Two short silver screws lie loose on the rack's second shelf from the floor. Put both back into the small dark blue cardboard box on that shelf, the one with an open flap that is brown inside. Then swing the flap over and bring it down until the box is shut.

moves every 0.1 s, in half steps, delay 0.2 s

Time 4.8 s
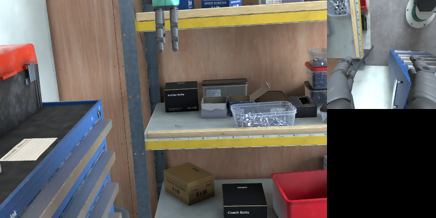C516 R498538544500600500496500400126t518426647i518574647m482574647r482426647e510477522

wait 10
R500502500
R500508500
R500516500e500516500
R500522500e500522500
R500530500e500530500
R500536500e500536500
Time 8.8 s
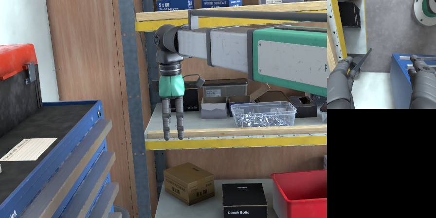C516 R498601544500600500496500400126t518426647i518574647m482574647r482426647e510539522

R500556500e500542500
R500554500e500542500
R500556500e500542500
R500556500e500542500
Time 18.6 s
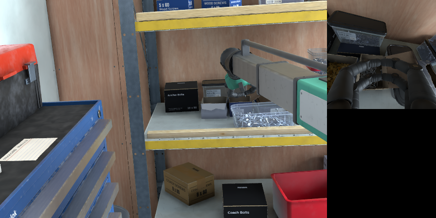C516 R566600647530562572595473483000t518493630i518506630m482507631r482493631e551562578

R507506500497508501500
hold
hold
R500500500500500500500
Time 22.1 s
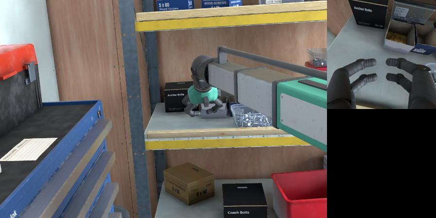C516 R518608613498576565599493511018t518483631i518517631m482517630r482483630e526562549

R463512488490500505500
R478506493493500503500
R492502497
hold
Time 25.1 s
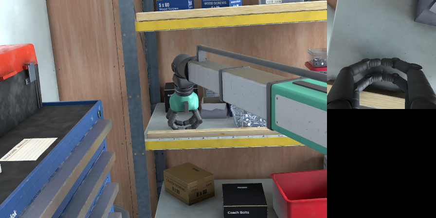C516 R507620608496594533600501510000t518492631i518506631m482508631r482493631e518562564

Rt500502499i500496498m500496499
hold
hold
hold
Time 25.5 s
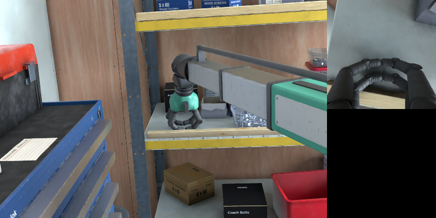C516 R507620608496594533600501510000t518492630i518505630m482508631r482493631e518562564

R500496500504500500500r500504498
R500492500512500500500
R500484500518500502500
R499478497524500504500m500497498
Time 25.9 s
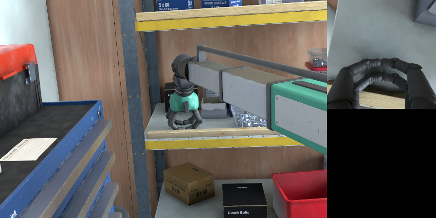C516 R507619608496593537600500510000t518492630i518505630m482508631r482493631e518562562

R499476497525500502500
R503480499522500500500
R512484503517500499500
R526486507513502499500
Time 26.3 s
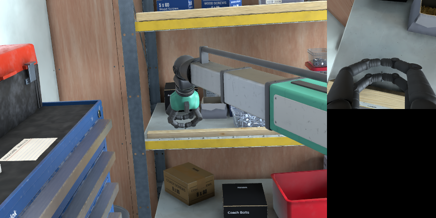C516 R507614608495585552600500510000t518492630i518505630m482508631r482493631e519562553

R548484517515504495500
R569478526520504491500
R582470532524506489500i500497498
R584466536525508487500
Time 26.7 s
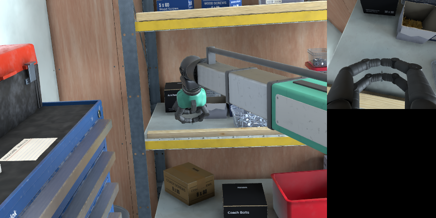C516 R517610612499579562600495508000t518492630i518505630m482508631r482493631e526562550

R581464541525508487500t500501499
R579462547525510487500i500498499
R576464552523512486500
R572466558519514486500
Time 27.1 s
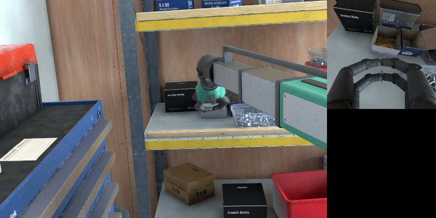C516 R536602622510565575599486499000t518492630i518505630m482508631r482493631e537562551

R570474562514516490500
R568484563507516493500
R567498562500516496500
R566508560495518497500
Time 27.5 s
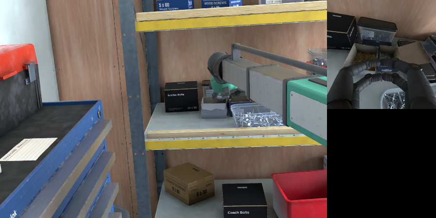C516 R552596635523556579597478487000t518492630i518505630m482508631r482493631e543562562

R559516548488516497500
R548520533485514497500
R534516517488510500500
R520512506491506499500
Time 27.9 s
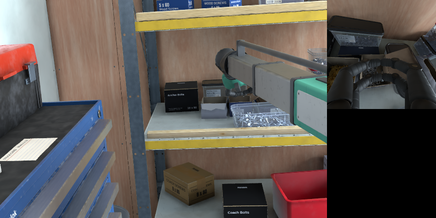C516 R566599646534561571594475477000t518492630i518505630m482508631r482493631e549562577

R509506501
hold
hold
hold
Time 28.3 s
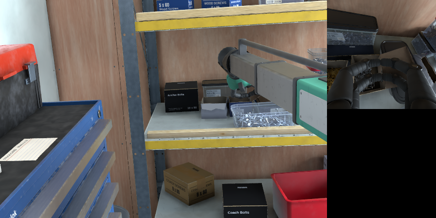C516 R568601647536564568593474475000t518492630i518505630m482508631r482493631e551562580

hold
R496500500
R493500500
R494500501
Rr500503498
Rt500498500i500502500m500500499r500500499
Rt500493500i500508500m500506499r500494499
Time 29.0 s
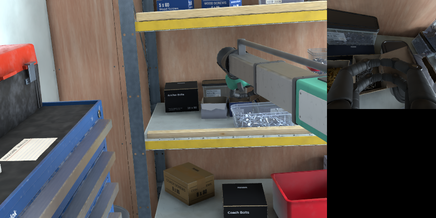C516 R567601647536564568593474475000t518492630i518505630m482508631r482493631e550562580

Rt500490500i500513500m500509500r500490500
Rm500509500r500490500
Rm500506501r500493501
Rt500499500i500502500
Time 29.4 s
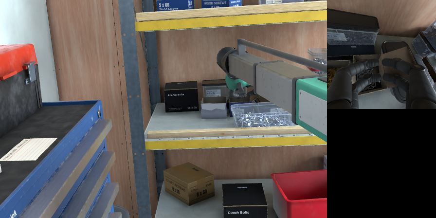C516 R567601647536564568593474475016t518483630i518515630m482515630r482486630e550562580

hold
hold
hold
hold
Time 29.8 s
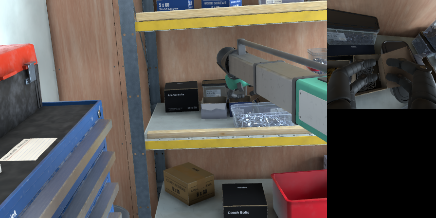C516 R567601647536564568593474475019t518482630i518517630m482517631r482483631e550562580

hold
hold
R500494500503500499500t500498500i500503500m500503500r500497500
R500488500508498498500t500489500i500511500m500511500r500488500
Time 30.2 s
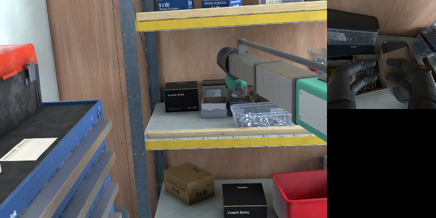C516 R567601647536564568593474475019t518482630i518517630m482517631r482483631e550562580

R499482494513498499500t500484504i500520507m500519507r500481507
R498480489515496503500t500482511i500520513m500520513r500480513
R496484481516494513500t500485514i500514512
R495490471515492524500i500509508m500509508r500491508
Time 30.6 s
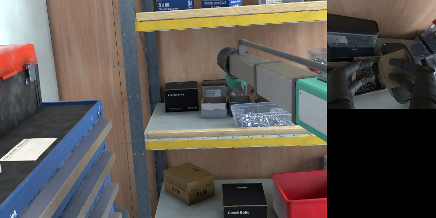C516 R567597646534558574594476475051t518467635i518534637m482533637r482466637e550562576

R499490461517488533500
R507488457517486540500
R517486459515486543500
R526484464513486542500
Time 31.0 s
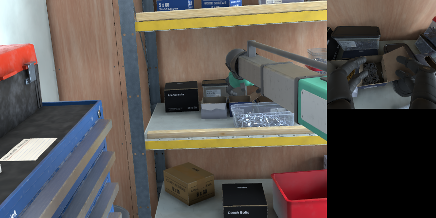C516 R566595639518554582598498480068t518458645i518543645m482542645r482457645e561562562

R534480470512484544500
R541478474510484547500t500499500
R545476482506486549500
R545476489503486550500
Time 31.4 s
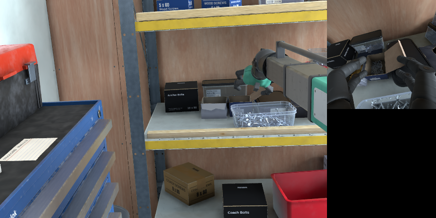C516 R573590631488547588593536494069t518458645i518543645m482543645r482457645e581562552

R544474498501484550500
R542472506499484549500
R539470513495484549500
R534472522492484549500
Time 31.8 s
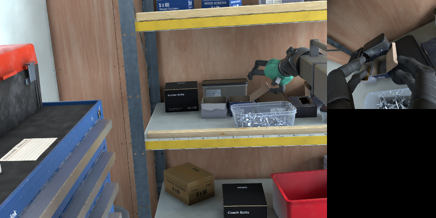C516 R581585630465538585576565502069t518457645i518543645m482543645r482457645e603562553

R526474534487486546500
R519476541484486542500
R508480543485486538500
R503484540486490529500
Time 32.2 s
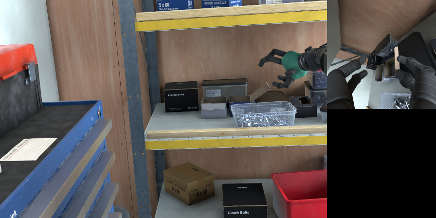C516 R588578637441527576544590502069t518457645i518543645m482543645r482457645e619562565

R499492531490492520500
R500498519491494511500
R506506509493498503500
R515514503495500497500
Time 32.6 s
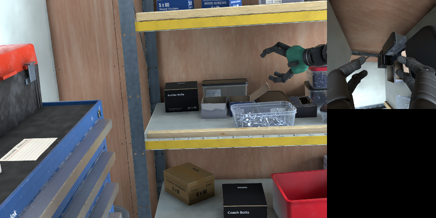C516 R588576643433523570530595497069t518457645i518543645m482543645r482457645e624562576

R519524500491500492500
R517532504489500488500
R506540506485500486500
R491542506484500485500
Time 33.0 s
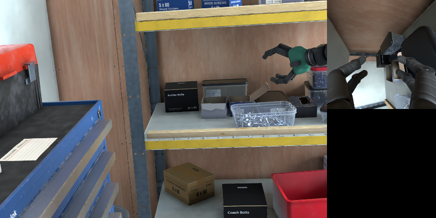C516 R591581644434532568534593490069t518457645i518543645m482543645r482457645e627562578

R477534506487500487500
R465524506491500492500
R456508505498500496500
R455492504505500503500
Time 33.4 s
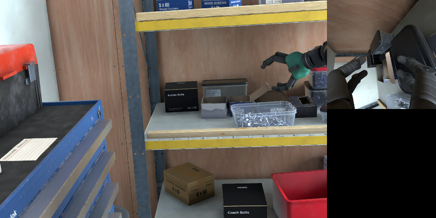C516 R587589645437544564543588481069t518457645i518543645m482543645r482457645e621562581

R458476502509500508500
R462470499511500512500
R455474499510500511500
R446482503507500507500
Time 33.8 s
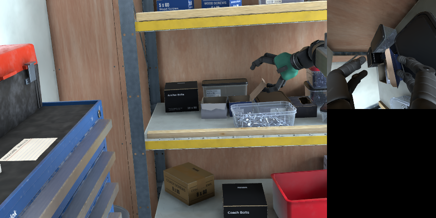C516 R579586646436539566539591485069t518457645i518543645m482543645r482457645e614562580

R441496507502500501500
R441508510497500498500
R447518508493500493500
R454526508490500489500
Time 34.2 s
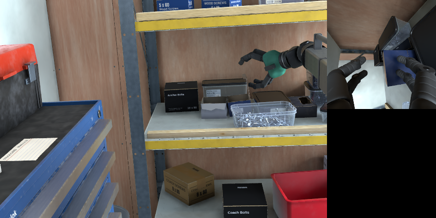C516 R567583647435535567536592488069t518457645i518543645m482543645r482457645e603562581

R466530509489500488500
R474528507488500490500
R485520505491500492500
R491514503494500494500
